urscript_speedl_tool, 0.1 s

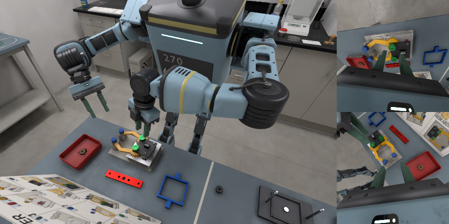R -256 461 474, 40 79 -46, -75 0 -66, 42. L -93 499 417, -14 99 -7, 70 5 -71, 35. Base. Camera 618, 0 70 72, 100 -1 0

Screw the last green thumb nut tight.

speedl(in_tool([0.000, 0.000, 0.000, 0.00, 0.00, 0.00]), a=5) # right
rq_move(157) # right
speedl(in_tool([0.022, 0.151, -0.128, 0.21, -0.67, 0.00]), a=5) # left
rq_move(163) # left
set_base([0.000, 0.000, 0.00])
